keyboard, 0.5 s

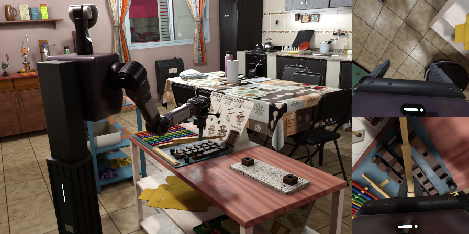R 104 633 1775, -11 99 5, -9 4 -99, 15. L -635 660 1971, -1 99 15, 87 9 -49, 110. Base. Camera 725, -1 27 96, 100 5 0

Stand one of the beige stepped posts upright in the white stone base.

R> d68 r27 s43 e7 l18 x15
